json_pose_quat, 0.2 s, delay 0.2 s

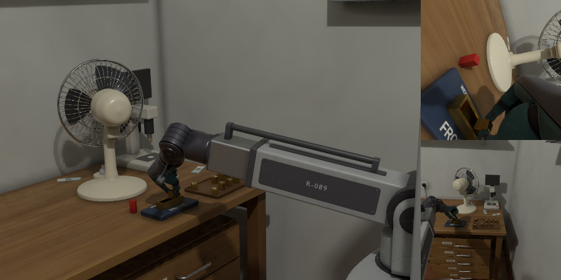R 699 48 56, 2 -53 -85, 100 1 2, 0, tips 15 34 121, 16 63 122, 7 33 78, -8 29 70, -17 31 63. Camera -311 1101 557, 62 -75 -24, -78 -63 -3
{"arm": {"position": [0.699, 0.048, 0.056], "rotation": [0.203, 0.677, 0.681, -0.190], "gripper": 0.000, "thumb": [0.015, 0.034, 0.121], "index": [0.016, 0.063, 0.122], "middle": [0.007, 0.033, 0.078], "ring": [-0.008, 0.029, 0.070], "little": [-0.017, 0.031, 0.063]}}

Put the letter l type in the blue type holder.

{"arm": {"position": [0.699, 0.048, 0.052], "thumb": [0.015, 0.037, 0.120], "index": [0.016, 0.059, 0.121], "middle": [0.007, 0.034, 0.078], "little": [-0.017, 0.031, 0.064]}}
